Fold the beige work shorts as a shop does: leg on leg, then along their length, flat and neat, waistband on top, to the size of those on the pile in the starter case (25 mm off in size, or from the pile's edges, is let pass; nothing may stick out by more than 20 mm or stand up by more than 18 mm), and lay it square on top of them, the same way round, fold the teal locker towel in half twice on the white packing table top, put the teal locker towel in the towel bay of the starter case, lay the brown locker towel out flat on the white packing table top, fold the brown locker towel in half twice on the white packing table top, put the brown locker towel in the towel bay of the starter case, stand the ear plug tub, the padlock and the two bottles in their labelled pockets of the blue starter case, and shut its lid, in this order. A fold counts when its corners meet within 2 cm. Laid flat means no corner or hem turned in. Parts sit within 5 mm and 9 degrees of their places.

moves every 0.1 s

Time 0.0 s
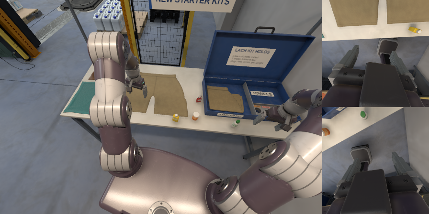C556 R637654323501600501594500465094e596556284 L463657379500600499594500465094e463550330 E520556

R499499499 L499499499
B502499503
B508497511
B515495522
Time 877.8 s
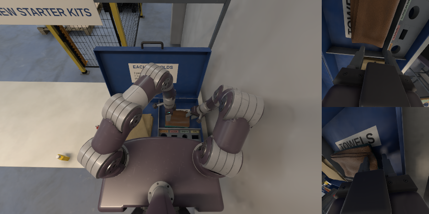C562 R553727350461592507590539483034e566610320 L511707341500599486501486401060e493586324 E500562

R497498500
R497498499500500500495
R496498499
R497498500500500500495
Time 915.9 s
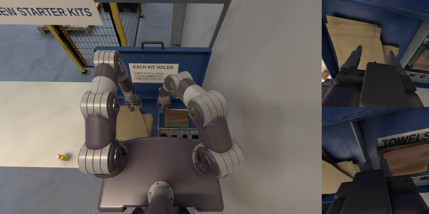C562 R505716361500600500600500497026e519598327 L453707358500600500600500497076e453582338 E500562

R500483498
R500484497500500500506
R501487497
R501489498
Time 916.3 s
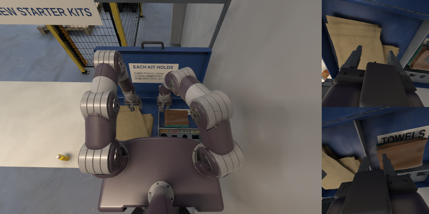C562 R505709360500600500600500497041e519592326 L453707358500600500600500497076e453582339 E500562

hold
R500498499
R500499499
hold
R501499499500499500500
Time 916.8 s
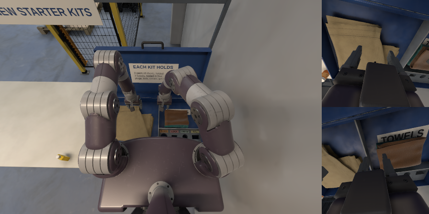C562 R504708360500600500600500497041e519591326 L453707358500600500600500497076e453582338 E500562

R504497499500497500500 L502495497500503500500
R507494499500494500500 L503491496500505500500
R508493499500492500500 L505489495500507500500
R509493499500491500500 L505487495500508500500
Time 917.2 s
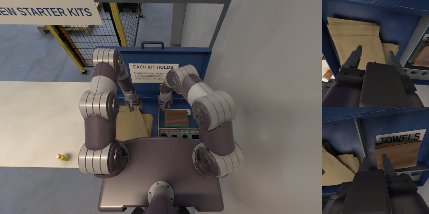C562 R507706360500600500600500506041e520589326 L454704357500600500600500491076e453579337 E500562

R511492499500490500500 L506486494500508500500
R511491500500489500500 L507486494500509500500
R511491500500489500500 L508489493500510500500
R512490500500488500503 L508491493500511500500
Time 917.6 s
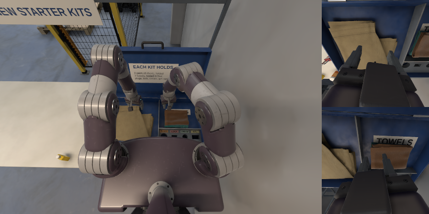C562 R511703360500600500598500522041e524586326 L456699355500600500597500477076e455574335 E500562

R513490500500487500500 L509494493500511500500
R513490501500486500500 L511496492500512500500
R513491501500485500500 L512496492500512500500
R514491501500485500500 L512497492500512500500
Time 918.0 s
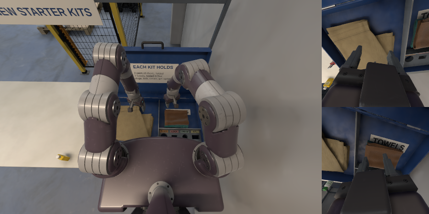C562 R517699361499600501591500542044e527582325 L461697352500600500591500460076e459572334 E500562

R514491501500485499500 L513497492500513500500
R513491501500485499500 L514497492500514500500
R513493501499484500500 L514497492500514500500
R513494501500484500500 L515497491500514500500
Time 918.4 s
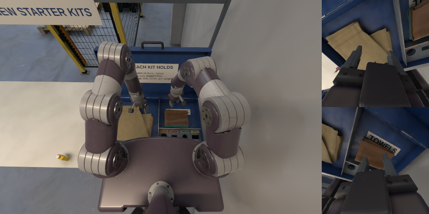C562 R523695362500600500578500563044e531579325 L466696349500600500581500442076e463570332 E500562

R513493502500484500500 L516497491500514500500
R513493502500484500500 L517497491500513500497
R513494502500483500500 L518498492500513500497
R512494502500483500500 L519498492500514500500
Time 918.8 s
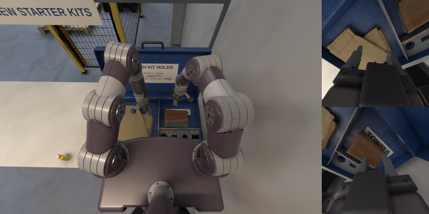C562 R528693363500600500560500580044e535577325 L474695345500600500567500426073e470569330 E500562

R512494503500484500500 L519498491500514500500
R512494503500484500500 L519498491500514500500
R511495503500484499500 L519498492500514500500
R511495503500484499500 L519498492500514500500
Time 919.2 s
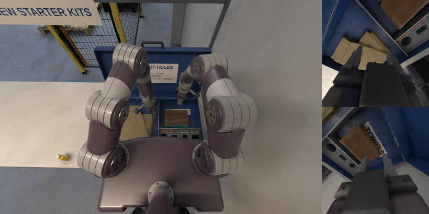C562 R534691365500600500538500593044e538576325 L482695342500600500550500413073e476569327 E500562

R510495503500485500500 L520498492500513500500
R510495504500485500500 L520498492500513500500
R509496504500486500500 L520499493500512499500
R508497503501486500500 L520499493500512499500
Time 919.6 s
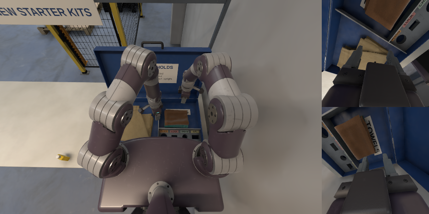C562 R538689367500600500515500599044e541575326 L491694339500600500531500405073e483569324 E500562

R508497503501487500500 L519499493500511500500
R508497503500488500500 L518499493500511500500
R507497503500488500500 L518499494500510500500
R506498503500489500500 L517499494500509500500
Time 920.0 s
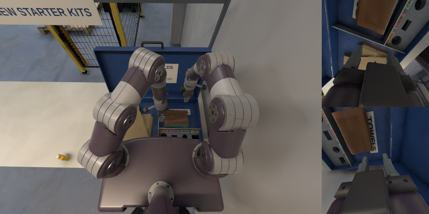C562 R542688368500600500496500600044e543575326 L499694337500600500515500401073e489569321 E500562

R505498503500490500500 L515499495500509499500
R504498503500491500500 L514499495500508499500
R504499502500492500500 L513499495500507500500
R503499501500493499500 L510499496500506500500
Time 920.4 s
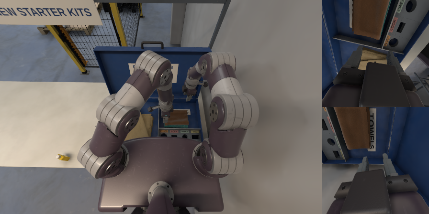C562 R544688370499600500482500598044e545576327 L505694335500600500503500400073e493570318 E500562

R502499500501496499500 L506499497
R500499500501499500500
hold
R499499499500500500500
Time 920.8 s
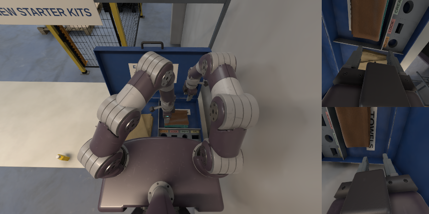C562 R545688370500600500478500598044e545576327 L507694334500600500500500400073e494570318 E500562

hold
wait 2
R498499499 L499499500
hold
hold
